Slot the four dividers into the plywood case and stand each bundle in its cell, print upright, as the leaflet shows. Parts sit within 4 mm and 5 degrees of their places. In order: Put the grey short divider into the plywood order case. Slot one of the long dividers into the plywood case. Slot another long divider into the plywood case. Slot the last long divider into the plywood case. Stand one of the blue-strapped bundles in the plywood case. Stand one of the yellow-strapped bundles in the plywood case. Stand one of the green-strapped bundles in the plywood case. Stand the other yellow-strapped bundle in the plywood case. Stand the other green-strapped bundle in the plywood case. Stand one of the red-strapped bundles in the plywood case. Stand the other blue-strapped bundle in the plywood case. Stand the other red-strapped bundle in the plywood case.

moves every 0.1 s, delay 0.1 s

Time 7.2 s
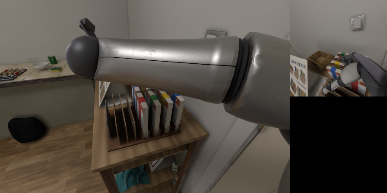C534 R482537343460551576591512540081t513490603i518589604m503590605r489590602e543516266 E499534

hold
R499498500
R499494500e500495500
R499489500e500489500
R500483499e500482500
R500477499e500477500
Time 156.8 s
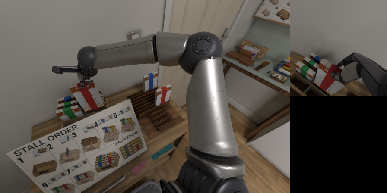C548 R433585343463592485463501593006t513527604i513554605m506538553r492536546e531533311 E471549

hold
R499505499501500501500
R500511499502501502500
R499517499
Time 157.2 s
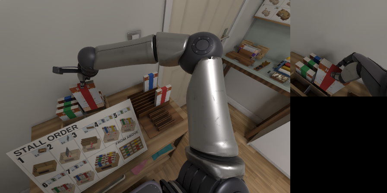C548 R433586343463592485463500593006t513527604i513554605m506538553r492536546e531533311 E471549

R499519498
R498521498
R497521497
R498520498
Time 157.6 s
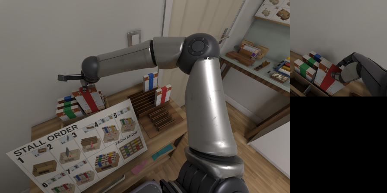C548 R432592343462591487464499593006t513527604i513554605m506538553r492536546e530533311 E471549

R499517498e497507505
R500511498
hold
hold
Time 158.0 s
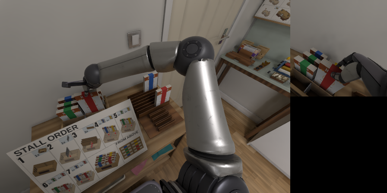C548 R432598342462591487464499593006t513527604i513554605m506538553r492536546e528535313 E471549

hold
R501507499500499500500
R503516500
R503529501
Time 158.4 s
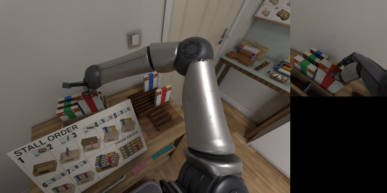C548 R432600343462591486464499593006t513527604i513554605m506538553r492536546e528536313 E471549

R503536500
R501536499
R501532499
R500525499
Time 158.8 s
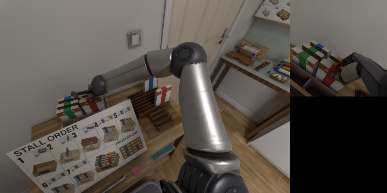C548 R433611343462591486463499593006t513527604i513554605m506538553r492536546e527540315 E471549

R500519499
R500512498
hold
hold
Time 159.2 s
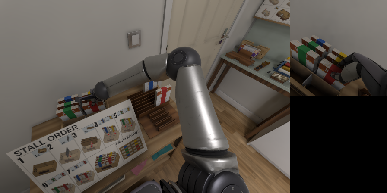C548 R433617343461591486463499593006t513527604i513554605m506538553r492536546e525543317 E471549

hold
R499501499500500500500
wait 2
Rt500508498i501492498
R500501499t501500500i500499500
Rt500499500i500501500
Rt500497500i500503500
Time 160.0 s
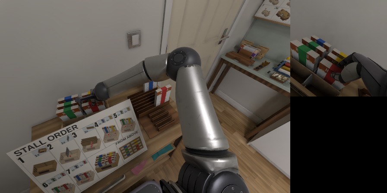C548 R433617343461591486463498593008t513526605i512555605m506538553r492536546e525543317 E471549

Rt500497500i500503500
hold
hold
Rt500497500m500499502r500499502
R499494499i500499500m500499505r500499504
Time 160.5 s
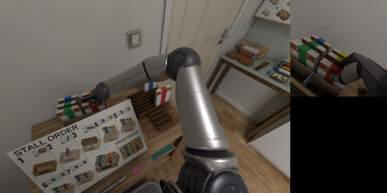C548 R433618343461591486463499593013t513523605i512559605m506538553r492536547e525544317 E471549

R500485499m500498506r500498506
R502472501500499500500t500497500i500502500m500499506r500498505
R507460504500498500500r500499504e517483492
R517454512500497500500m500501503r500500503e527485493
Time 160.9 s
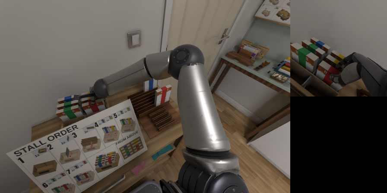C548 R434612343462591486463499593015t513520605i512559605m506536560r492533553e526541316 E471549

R529455522500495500500m500500502e538492496
R541462531500495500500t500499500m500500501e545500499
R548472537500494500500e548510501
R552482539500495499500e547518502
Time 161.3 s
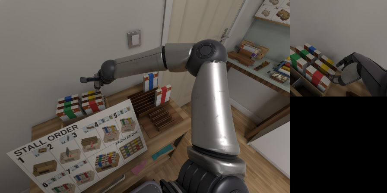C548 R443598351462591484458499591017t513518605i512561605m506536562r492534555e537538314 E471549

R554491540500495499500
R555498540500496499500
R555502541500496499500
R555506541
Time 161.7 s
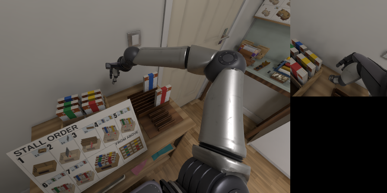C548 R461595365463591482454499589018t513518605i512561605m506536562r492534555e552544315 E471549

R554508540501497499500
R554511540e520527501
R554514539500498500500
R554516539500498500500
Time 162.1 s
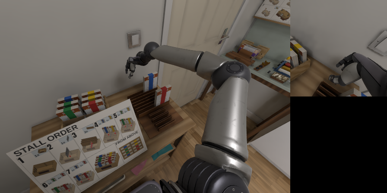C548 R480598379465592481451499587018t513518605i512561605m506536562r492534555e560552315 E471549

R554517539
R552518538
R550518536
R543516530
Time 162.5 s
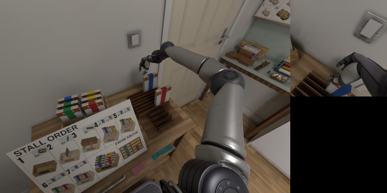C548 R498604392465591480450500587018t513518605i512561605m506536562r492534555e562560316 E471549

R532513523
R521508514
hold
hold
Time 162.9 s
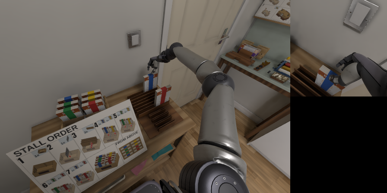C548 R509609400465591480450500586018t513518605i512561605m506536562r492534555e558565318 E471549

R500499499
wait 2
R499504499500499499500
R499510499
R499515499
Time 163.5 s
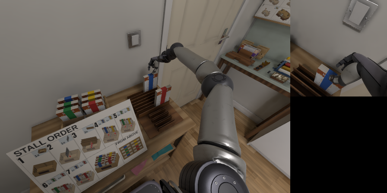C548 R509609401465592480450500586018t513518605i512561605m506536562r492534555e558565319 E471549

R499517499t500505500i500495500
R500516499
R500513498t500505500i500494500
R500508498t500505500i501494500
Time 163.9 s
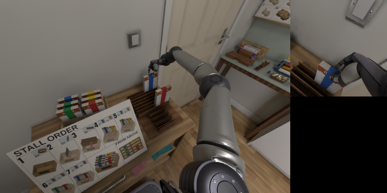C548 R509615401466592480449500586013t513521605i512557606m506536562r492534555e557568319 E471549

R499503499t500504500i501494500
Rt500500499i500498500
Rt500506498i501493498
Rt501512496i502488495m500500498r500500498
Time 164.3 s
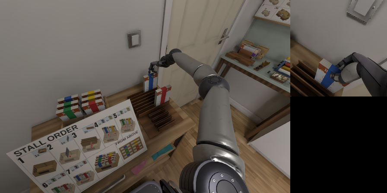C548 R509617401466592480449500586009t513524605i513554606m506536562r492534555e557569319 E471549

Rt501516495i502485494m500500497
R500495498r500500497
R500487498m500500497
R500475499r500500498
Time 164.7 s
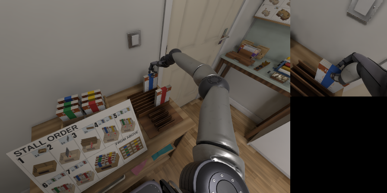C548 R509617401466592480449500586007t513525604i513552605m506536559r492534553e557568319 E471549

R499463499m500500497r500500498
R498460498
R497465496m500500497r500500498e502489497
R494471491
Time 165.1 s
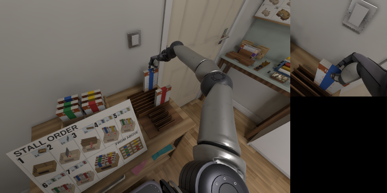C548 R509606401466592480449500586007t513525604i513552605m506536556r492534550e557564319 E471549

R488474484500501500500m500500498r500501498
R480472474500502500500
R472467464500503500500
R466464458501503500500t502515495m500501499r500501499
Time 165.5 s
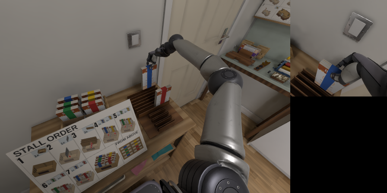C548 R504597395466592480450500587007t513525604i513552605m506536554r492535548e561560316 E471549

R461463454500503500500
R459465453500503500500e511483488
R457467453500503500500
R456469453500503500500
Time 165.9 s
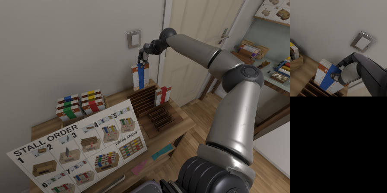C548 R492586381465592482454500589007t513525604i513552605m506537553r492535547e567553312 E471549

R454471453500503500500
R452474453500503500500
R451476453e483475497
R449479454499502500500e479476498
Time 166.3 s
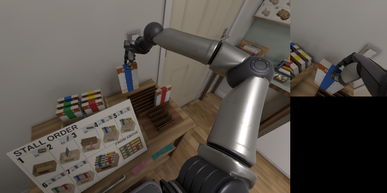C548 R477576365465592484457499590007t513525604i513552605m506537553r492535547e565546310 E471549

R448482455499502500500e474476499
R446486455499503500500e468474498
R445489456500503500500e464473497
R443494457e459474496
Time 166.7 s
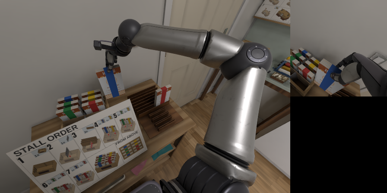C548 R460571350464592484459500591007t513525604i513552605m506537553r492535547e557537309 E471549

R442499459500502500500e454477495
R441504462500502501500e449480494
R440509464500502501500e446484494
R440515467500502501500e443489494
